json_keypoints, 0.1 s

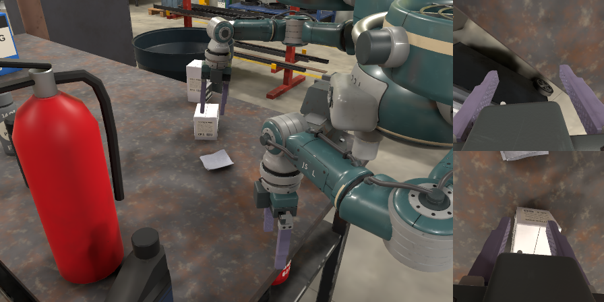R 384 -366 989, 10 -1 -99, 99 -9 10, 47. L 317 134 951, 0 0 -100, 0 -100 0, 80. Camera 467 591 1440, -11 -84 -53, -99 13 1
{"right": {"points": [371.1, -365.4, 1108.5, 350.6, -363.3, 985.7, 416.5, -369.1, 992.6]}, "left": {"points": [317.4, 134.5, 1070.6, 317.4, 84.5, 950.6, 317.4, 184.5, 950.6]}}

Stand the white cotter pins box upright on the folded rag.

{"right": {"points": [379.2, -384.0, 1109.4, 338.3, -379.4, 986.1, 437.4, -390.8, 993.4]}}
